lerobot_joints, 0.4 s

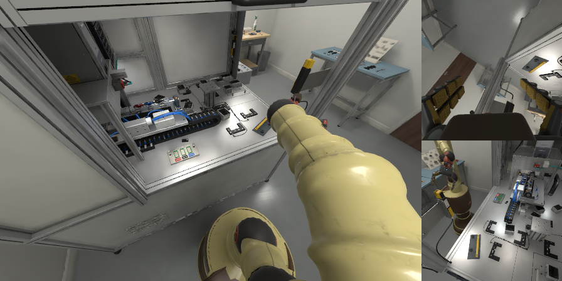R joints 39 -33 21 123 -57 42 -133, 263 -390 378, 8 -79 -61, 80 41 -43, 132. Torso joints 169. Base. Camera 42 156 798, 59 -29 -75, -44 -90 0
{"j1.pos": 39.2, "j2.pos": -33.4, "j3.pos": 21.2, "j4.pos": 123.0, "j5.pos": -56.9, "j6.pos": 42.3, "j7.pos": -133.0, "grip.pos": 100, "t1.pos": 169.2, "forward.pos": 0.0, "left.pos": 0.0, "turn_left.pos": 0.0}

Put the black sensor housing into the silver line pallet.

{"j1.pos": 39.1, "j2.pos": -33.4, "j3.pos": 21.2, "j4.pos": 123.0, "j5.pos": -56.9, "j6.pos": 42.4, "j7.pos": -132.8, "grip.pos": 100, "t1.pos": 169.1, "forward.pos": 18.0, "left.pos": 5.9, "turn_left.pos": -0.3}
